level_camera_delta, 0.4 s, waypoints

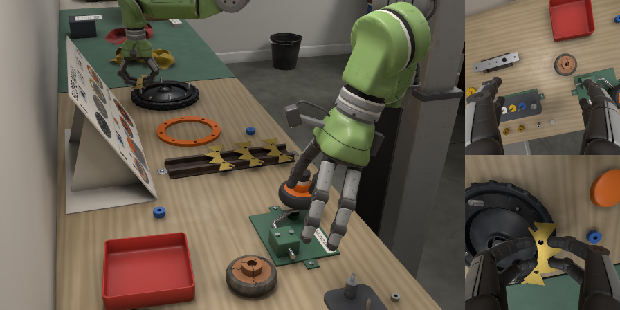R -287 568 1500, 0 100 0, -100 0 -7, 17, tips 18 -18 131, 18 15 131, -18 16 131, -18 -16 131. L 119 407 590, -31 95 -8, -2 8 100, 126, tips 18 74 147, 18 -74 147, -18 -74 147, -18 74 147. Base. Camera 1438, 1 48 88, 100 -1 0

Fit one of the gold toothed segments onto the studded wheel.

R501516499500500500485t500506497i500490495m500489494r500512494 L500500500 B500500500
